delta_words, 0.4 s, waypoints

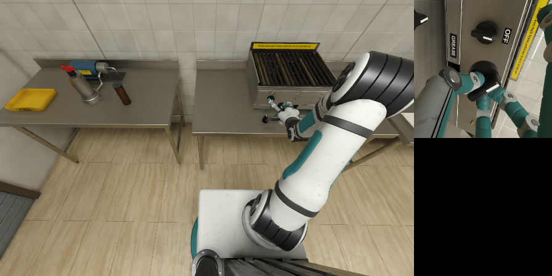R 425 642 615, 11 34 93, 71 -68 17, 7, tips 0 -11 146, 89 -29 145, 6 10 145, -6 10 146, -89 -29 145. Base. Camera 803, 0 84 54, 100 0 0

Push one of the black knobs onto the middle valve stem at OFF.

R right 83 down 13 away 11 tipaway 14 cw 5 tipleft 25 open 21t500535469i500500500m487470474r513470474l500500500
